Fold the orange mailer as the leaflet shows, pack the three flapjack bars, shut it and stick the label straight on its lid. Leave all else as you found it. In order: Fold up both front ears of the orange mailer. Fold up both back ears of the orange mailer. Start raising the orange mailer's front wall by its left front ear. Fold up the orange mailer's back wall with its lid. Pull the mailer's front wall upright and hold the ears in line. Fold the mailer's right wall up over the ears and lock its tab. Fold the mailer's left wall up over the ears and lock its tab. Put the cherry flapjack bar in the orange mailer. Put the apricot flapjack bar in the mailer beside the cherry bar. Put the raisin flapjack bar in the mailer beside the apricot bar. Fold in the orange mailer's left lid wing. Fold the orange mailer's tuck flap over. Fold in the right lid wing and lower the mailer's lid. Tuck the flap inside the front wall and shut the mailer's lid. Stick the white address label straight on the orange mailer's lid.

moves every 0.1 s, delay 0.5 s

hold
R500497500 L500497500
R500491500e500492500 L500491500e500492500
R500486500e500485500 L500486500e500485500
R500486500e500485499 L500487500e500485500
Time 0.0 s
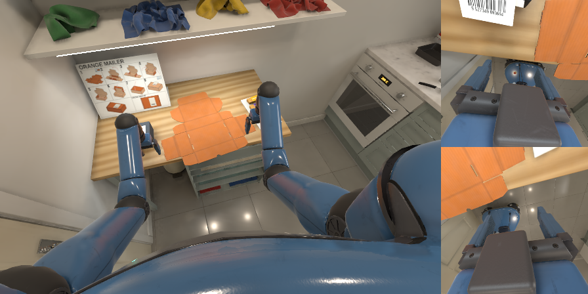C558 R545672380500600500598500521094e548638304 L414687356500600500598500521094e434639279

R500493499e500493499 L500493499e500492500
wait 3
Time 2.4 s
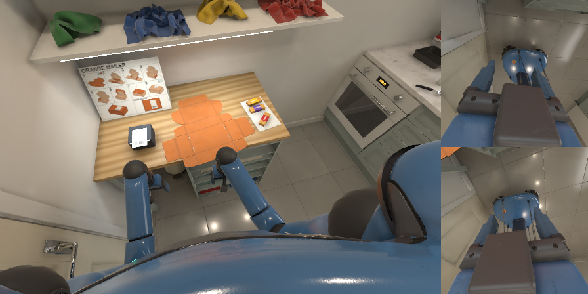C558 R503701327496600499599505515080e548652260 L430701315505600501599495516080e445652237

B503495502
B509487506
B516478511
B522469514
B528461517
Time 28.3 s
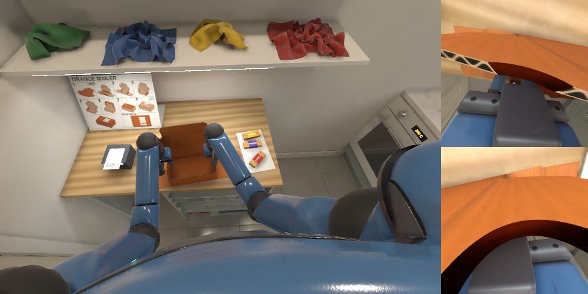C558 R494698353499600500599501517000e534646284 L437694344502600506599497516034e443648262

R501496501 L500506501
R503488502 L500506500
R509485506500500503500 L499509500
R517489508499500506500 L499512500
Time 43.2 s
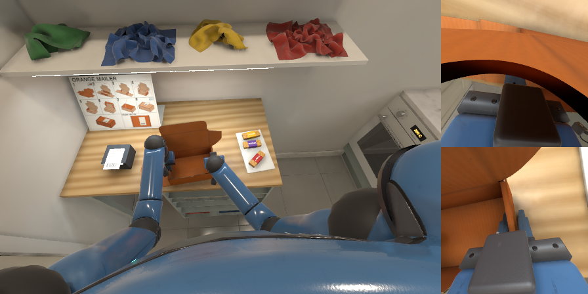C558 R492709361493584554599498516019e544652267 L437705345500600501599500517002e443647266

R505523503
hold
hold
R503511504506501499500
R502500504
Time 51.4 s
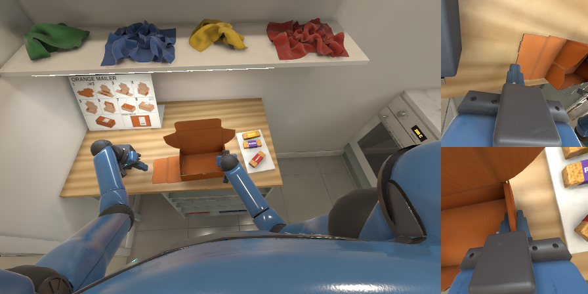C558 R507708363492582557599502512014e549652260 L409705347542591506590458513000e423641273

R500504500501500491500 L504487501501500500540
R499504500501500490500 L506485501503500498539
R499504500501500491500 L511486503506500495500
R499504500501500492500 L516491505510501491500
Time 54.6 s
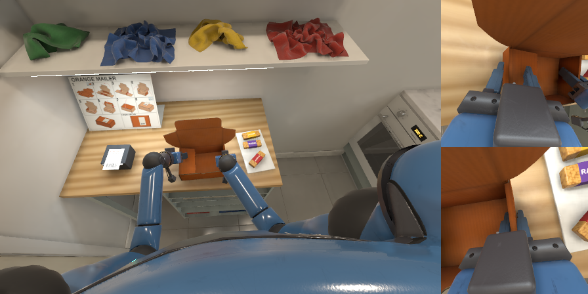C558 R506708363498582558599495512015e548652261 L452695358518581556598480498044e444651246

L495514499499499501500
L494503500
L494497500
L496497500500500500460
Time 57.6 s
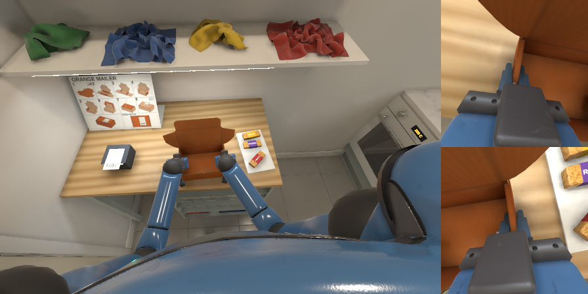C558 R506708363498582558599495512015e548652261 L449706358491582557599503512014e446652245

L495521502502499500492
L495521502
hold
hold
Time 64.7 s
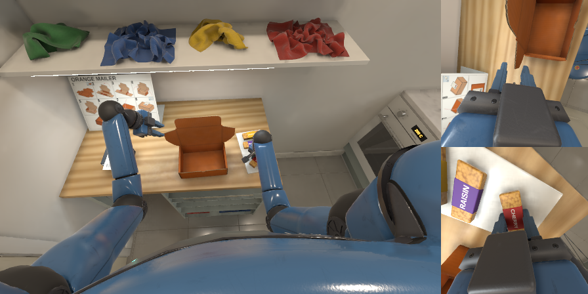C558 R549710360510599510574500432036e549650274 L436659370541586531509531405032e432639280

R460481500499489501500
R454481498499487501500
R450481497499486501500
R447483496499485501500
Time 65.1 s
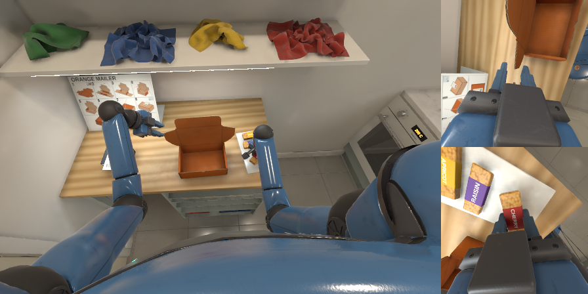C558 R547699360509599510575500434035e549650275 L436659370541586531509531405032e432639280

R445487494499484501500
R445492493500484501500
R445496493500485500500
R445498493499485500500
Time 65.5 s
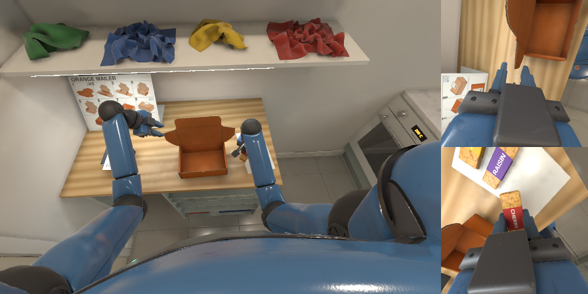C558 R531691359507599510585500447035e545649277 L436659370541586531509531405032e432639280

R445500493499485500500
R446500494500486500500
R449500496501486500500
R455500497501487501500
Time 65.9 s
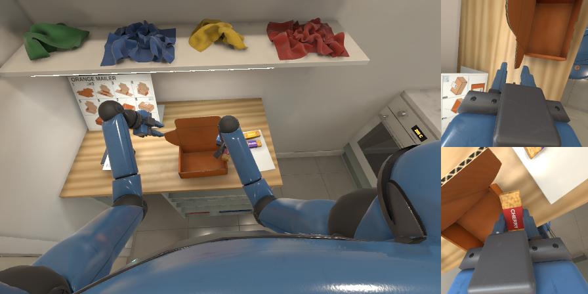C558 R507685357504599511595500468035e539648281 L436659370541586531509531405032e432639280

R461502498502489501500
R470507500502492501500
R480514500501495501500
R491524500501497501500
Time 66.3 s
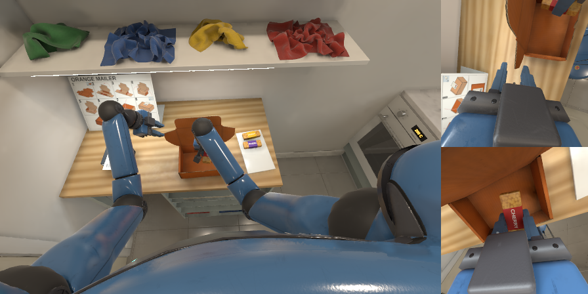C558 R483685354502599511599499490035e528644286 L436659370541586531509531405032e432639280

R497533500
R500541500
R501542500
R501532500
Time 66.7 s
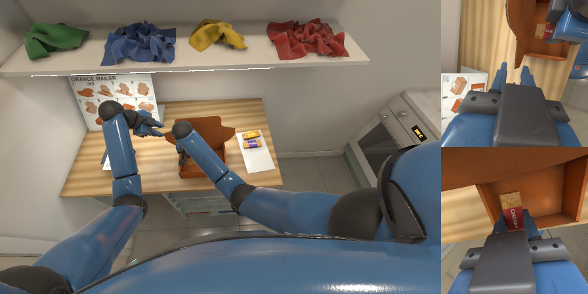C558 R466687354500599513600499507035e520640289 L436659370541586531509531405032e432639280

R500518500500500501518
R500507500
R500502499500500500500
hold
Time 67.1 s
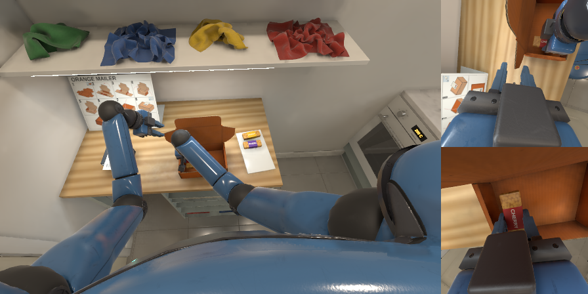C558 R463701354499599514600499509035e519640288 L436659370541586531509531405032e432639280

hold
hold
hold
hold
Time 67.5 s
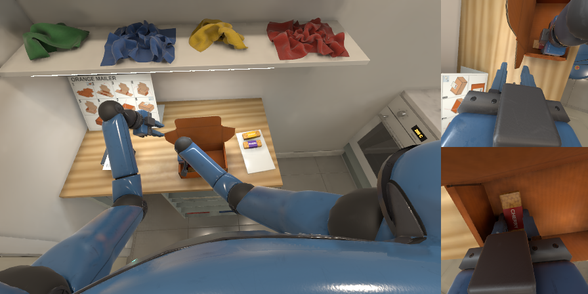C558 R463711354499599514600500509035e519640289 L436659370541586531509531405032e432639280

R501475500
R500451500
R499442499499501502500
R498444498497503505500
R493448497491508513500
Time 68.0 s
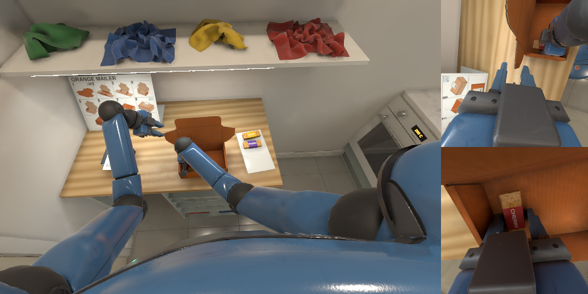C558 R463711354499599514600500509053e519640289 L436659370541586531509531405032e432639280

R489452495486513521500
R490453495485514523500
R492454496484515522497
R493454497483518522497
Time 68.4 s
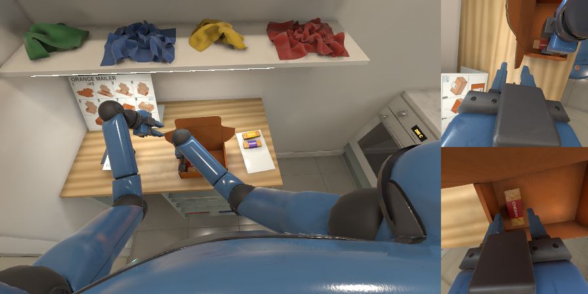C558 R463694354497599513600501509053e520640288 L436659370541586531509531405032e432639280

R494454499481520523500
R495455503478523523500
R495455509476525524500
R496456518474526525500
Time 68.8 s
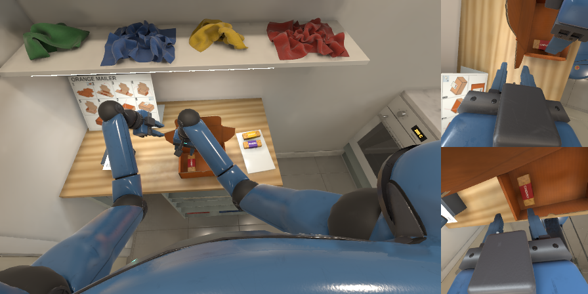C558 R459673352472596500596527490053e523640292 L436659370541586531509531405032e432639280

R498459527474525526500
R500464537479524525500
R503471544485522523497
R507479548493519520497
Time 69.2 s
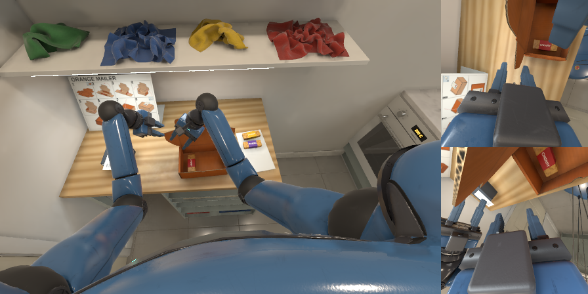C558 R456653352440579488574548453050e528640296 L436659370541586531509531405032e432639280

R509487548499517516500
R511494544504514510500
R513500540508512505500
R515505538511511501500
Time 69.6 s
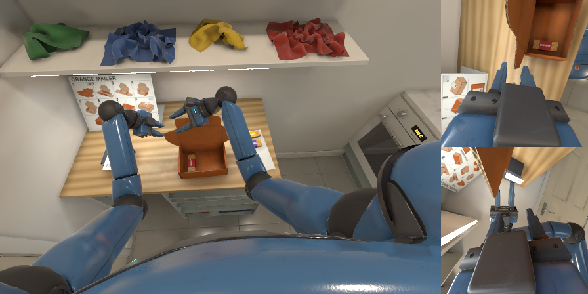C558 R455636363412547493530544415050e534640299 L436659370541586531509531405032e432639280

R517509537513511498500
R518513534514510494500
R519517531515509490500
R522521528514507487500
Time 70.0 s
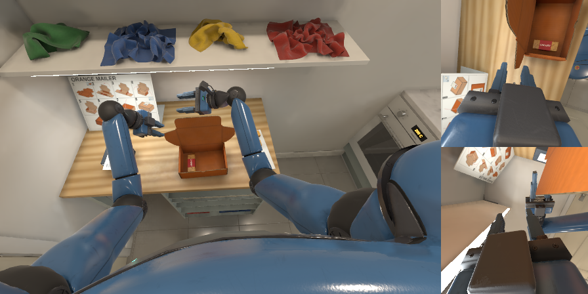C558 R459629383404525514498544410047e537639302 L436659370541586531509531405032e432639280

R524524525512506484500
R526528520509505482500
R527531514505503481500
R528532508500503481500
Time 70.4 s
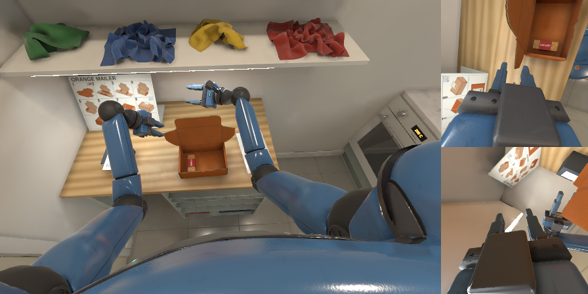C558 R466633399408522533486560421047e539637304 L436659370541586531509531405032e432639280

R529532505496504482500
R531533501493504483500
R532531499491505484500
R532530497490506485500
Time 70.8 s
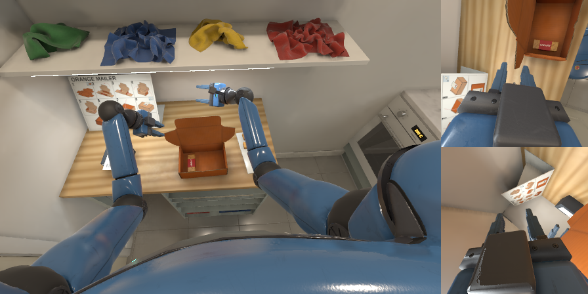C558 R476643410419535546495575434047e540636306 L436659370541586531509531405032e432639280

R533530495489506486500
R535529494488507486500
R535527493488507486500
R536526492489506485500
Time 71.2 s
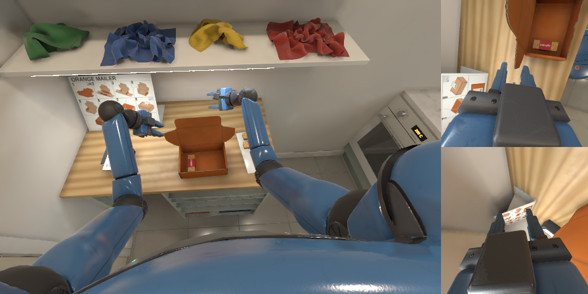C558 R489658413433558548512571431047e542636307 L436659370541586531509531405032e432639280

R540527491488506483500
R545529488487504480500
R549530486487501478500
R547526485487498479500
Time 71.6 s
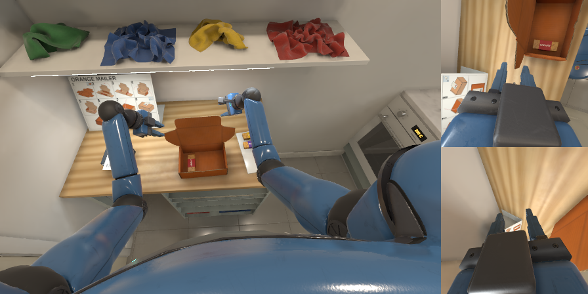C558 R504671411453578542519555419047e543635308 L436659370541586531509531405032e432639280

R542521485488496480500
R535515487489495483500
R527510489491495487500
R517505493494496492500
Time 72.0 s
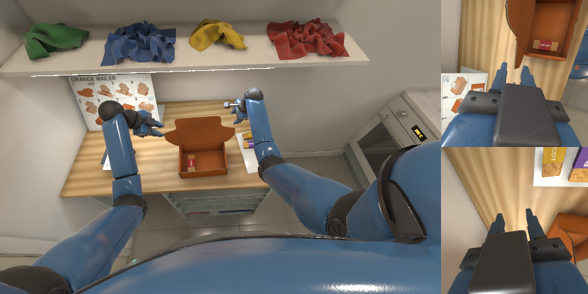C558 R522684407478593529524534409047e544634311 L436659370541586531509531405032e432639280

R508502497497498496500
R503501499
hold
hold
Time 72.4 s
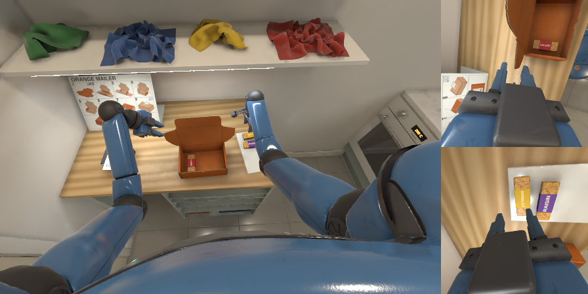C558 R541693401505599511535508407047e545630315 L436659370541586531509531405032e432639280

hold
R501510499500508500500
R501521499500514500500
R501526499500511500500
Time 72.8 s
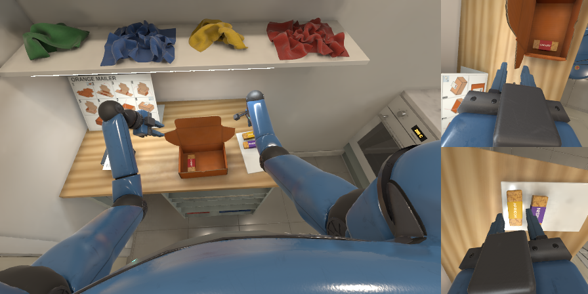C558 R546695399513599505538500408047e545629317 L436659370541586531509531405032e432639280

R500526500
R500521500
R500512500500500500485
R500505500
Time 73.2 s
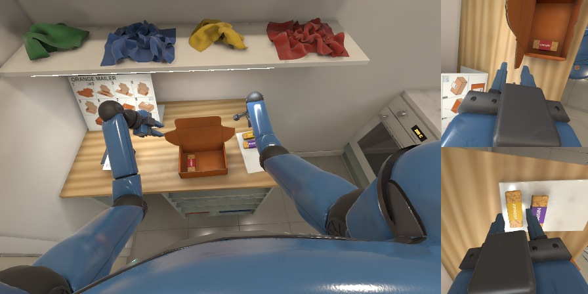C558 R546699399513599504531500405047e545628317 L436659370541586531509531405032e432639280

R500501500
hold
hold
hold
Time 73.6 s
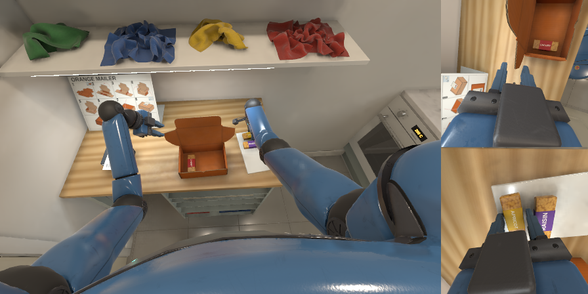C558 R546709398514599503525499403047e545624321 L436659370541586531509531405032e432639280

hold
hold
hold
hold
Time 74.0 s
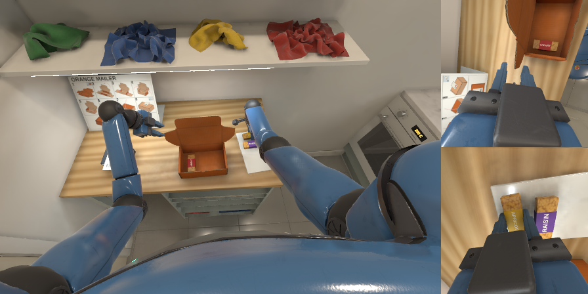C558 R546709399514599503525500403035e545623322 L436659370541586531509531405032e432639280

hold
R500500499
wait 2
R500479499500499500500
R500458499500497501500
R500454496498489504500
R500461491497480507500
R498471490499477506500
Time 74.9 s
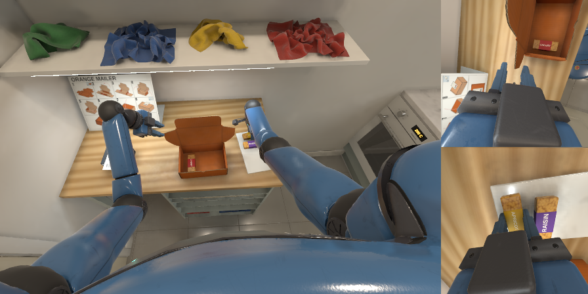C558 R546709399514599503525500403035e545623322 L436659370541586531509531405032e432639280

R495480489502477504500
R492486484505478501500
R490489476507479498500
R486490466505482495500
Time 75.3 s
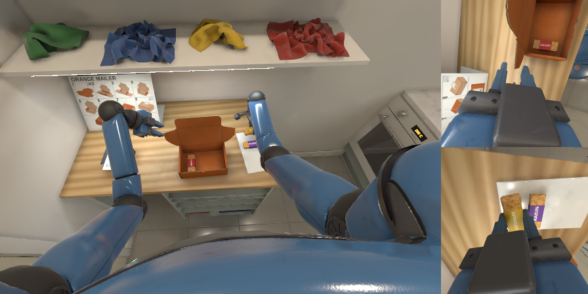C558 R546694397509600503536499407035e546629317 L436659370541586531509531405032e432639280

R484490459503485494500
R483492462501488496500
R483495468500490497500
R481498472499489498500
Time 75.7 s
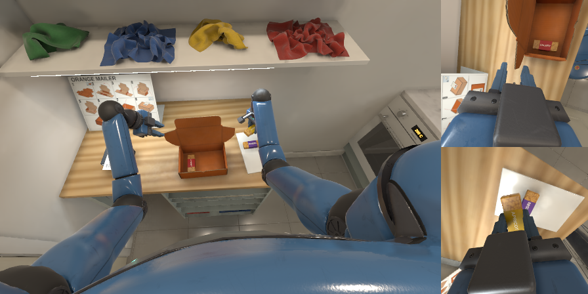C558 R543686391503599510565505424035e547636308 L436659369541586531509530405032e432639279

R477499472499488499500
R466501471498484500500
R454502470498479501500
R445504476499477501500
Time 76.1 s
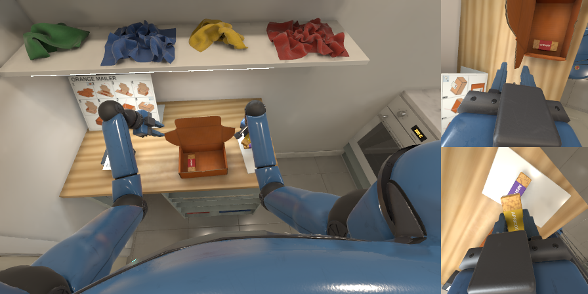C558 R536682375507599515581503441035e545645292 L436659370541586531509531405032e432639280

R441506483499477501500
R441506491499479501500
R443505496499482500500
R448504499499486500500
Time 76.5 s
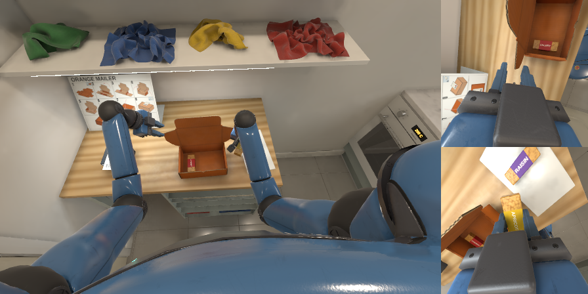C558 R523682362505599515592501460035e543648281 L436659370541586531509530405032e432639280

R455503499499489500500
R466506499500492499500
R475511499500495499500
R487521499500498500500
